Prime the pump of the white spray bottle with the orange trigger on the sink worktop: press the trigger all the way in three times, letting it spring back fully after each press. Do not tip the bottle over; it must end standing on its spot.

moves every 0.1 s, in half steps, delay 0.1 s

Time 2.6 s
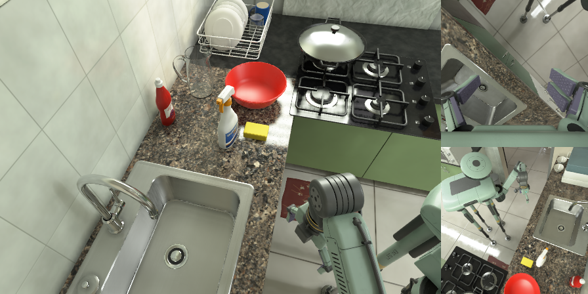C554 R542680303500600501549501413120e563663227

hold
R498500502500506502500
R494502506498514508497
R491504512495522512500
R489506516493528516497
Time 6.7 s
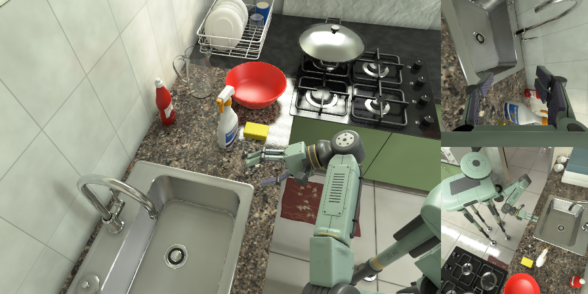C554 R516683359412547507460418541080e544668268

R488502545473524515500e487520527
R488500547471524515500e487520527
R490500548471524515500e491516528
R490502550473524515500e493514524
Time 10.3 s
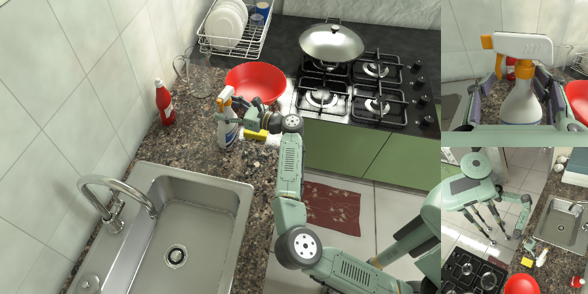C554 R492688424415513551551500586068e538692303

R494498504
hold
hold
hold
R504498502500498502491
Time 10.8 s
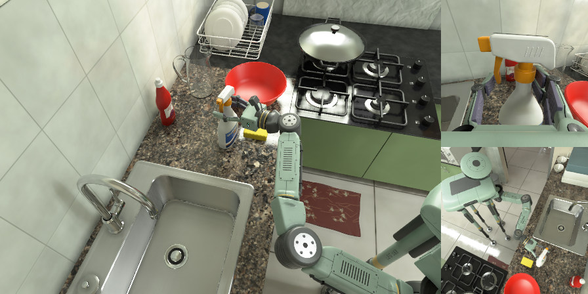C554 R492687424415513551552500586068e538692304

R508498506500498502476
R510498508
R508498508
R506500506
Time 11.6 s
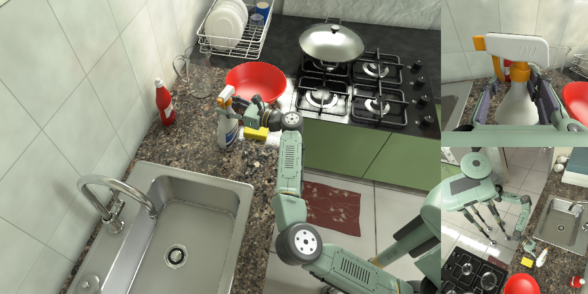C554 R494687426415512551551499586048e539692306

hold
R500498498
R500498498500500502497
R496498496
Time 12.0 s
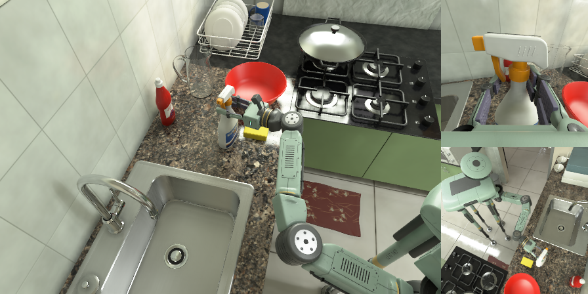C554 R494687426415512551551499586048e539692306

R494498494498500500508
R492498492
R494498494500500500509
hold
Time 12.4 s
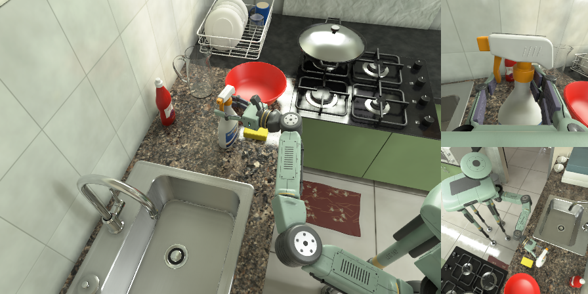C554 R492687425415512551551500586067e539692304

R498500498
hold
R500500500500500500491
R502500502
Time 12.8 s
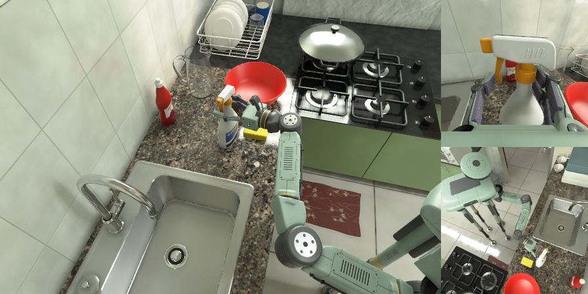C554 R492687425415512551551500586068e538692304

R506502506500500500476
R508502506
R508502506
hold
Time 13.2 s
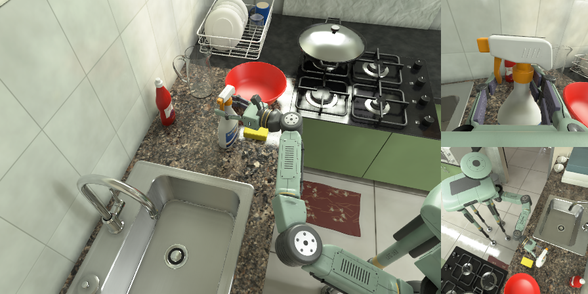C554 R494687426415512551551499586051e539692305

R502500502498500502500
hold
R500500500498500502490
hold
hold
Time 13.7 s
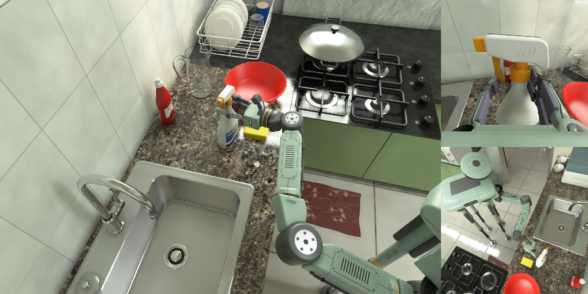C554 R494687426415512551551499586047e539692306

hold
R498500498498500500497
R494500494
R492500492500500502507
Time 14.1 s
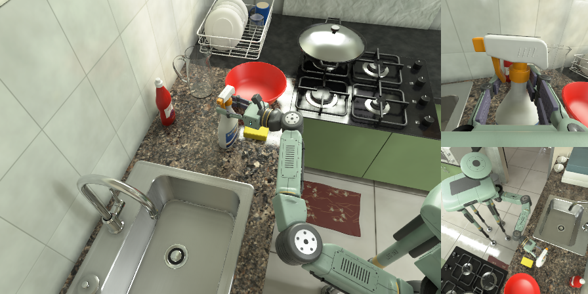C554 R494687426415512550551499586050e539692305

R492500492
R496500498500500500509
hold
hold
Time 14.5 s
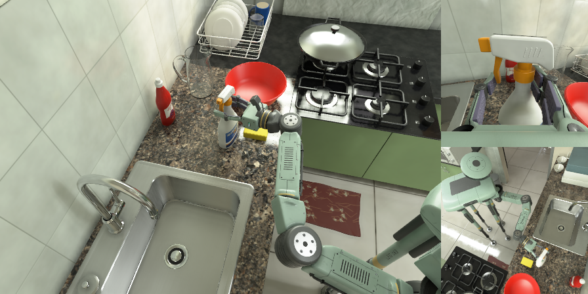C554 R492687425414512550551500586067e538692304

hold
R502500500500500500491
R504500502
R506500506500500500476
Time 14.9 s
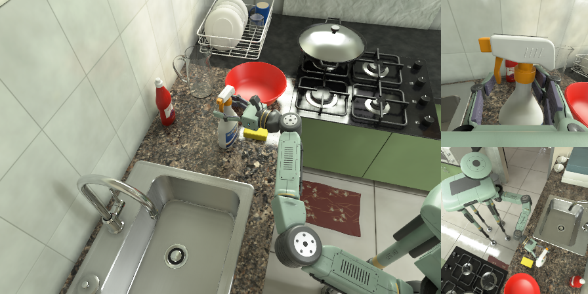C554 R493687425414512550551500586063e539692305

R508500508
R508500508
hold
R500500500498500502500
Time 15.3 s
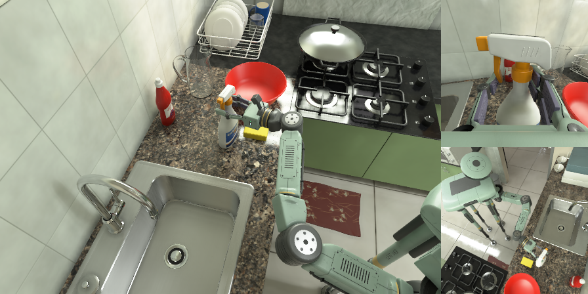C554 R494687426414512550551499586050e539693306

R500498498
R500498498498500502490
hold
hold
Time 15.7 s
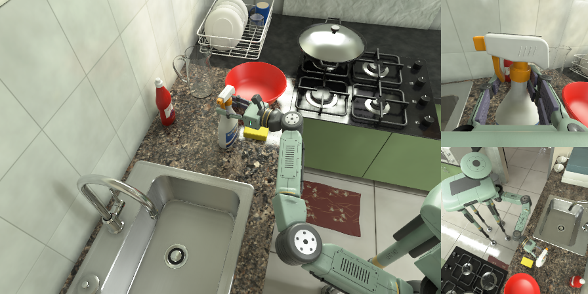C554 R494687426414512550551499586047e539693306

R500498500
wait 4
R500496500
hold
hold
hold
R498496496500500500507
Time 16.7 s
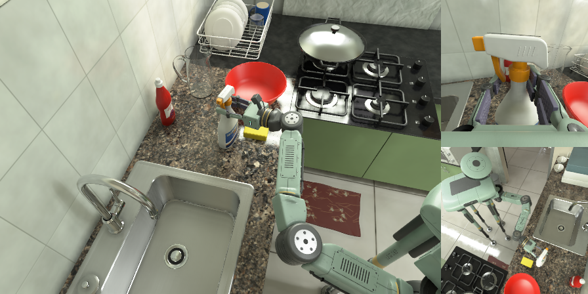C554 R494687426414512550551500586047e539692306

R494496492500500500510
R492496492500500502506
R494496494500500502520e500490494
Re500492494
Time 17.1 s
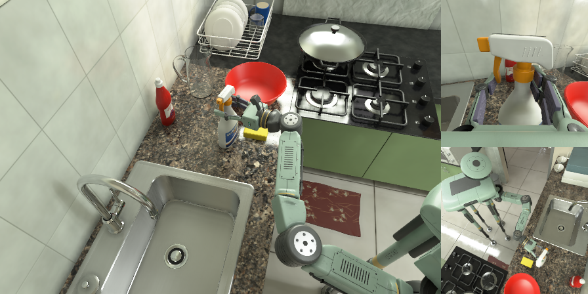C554 R492687425414511550551501586062e539692304

hold
hold
hold
hold
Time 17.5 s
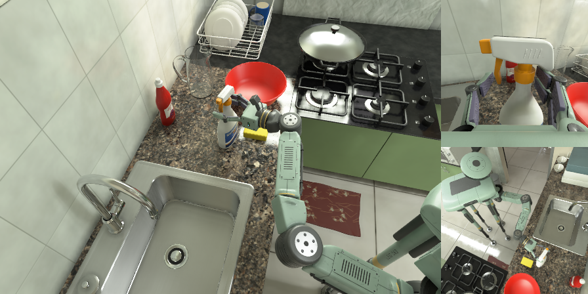C554 R492687425414511550551500586080e539691304

R502502498
R514504491
R531504481
R551502470
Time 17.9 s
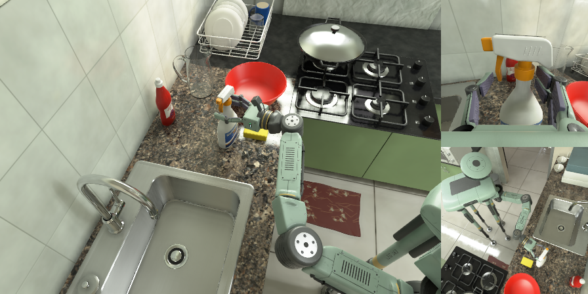C554 R495687423414511550551500586081e538691302

R568502461500500500540
R574500457
R568500461
R551500470
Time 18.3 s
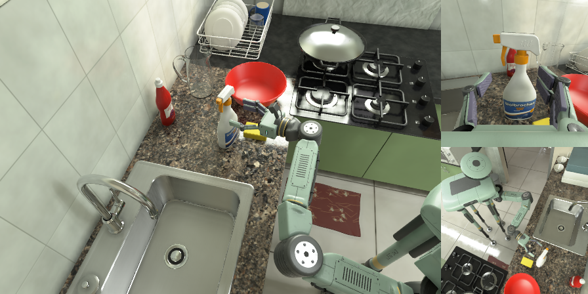C554 R511687413415511551551500586098e537689297

R535502480
R519502489
R510500494
R504500498
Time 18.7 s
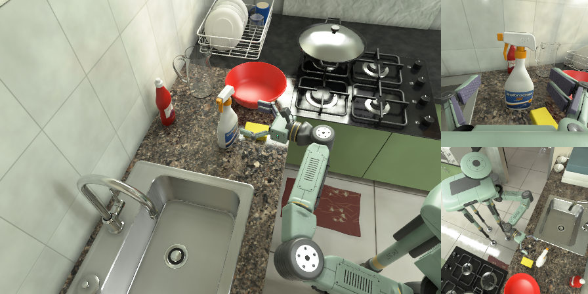C554 R515687411414511550551500586120e537688295

hold
hold
R500500500
hold
R500502500
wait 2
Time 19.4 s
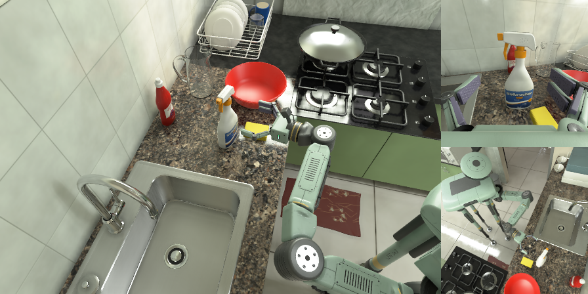C554 R515688411414511550551500586120e537688295

hold
hold
hold
hold
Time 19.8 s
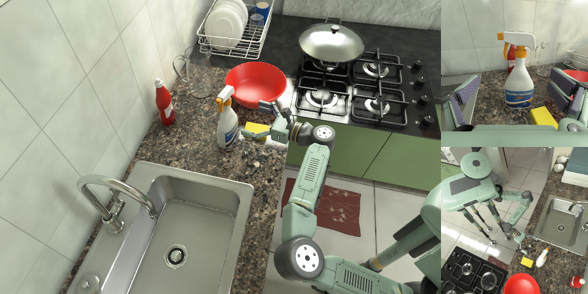C554 R515688411414511550551500586120e537688295

hold
hold
hold
hold
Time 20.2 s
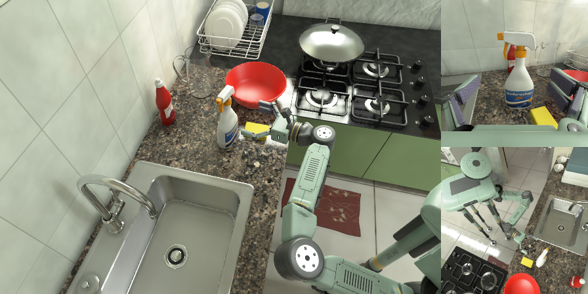C554 R515688411414511550551500586120e537688295

done
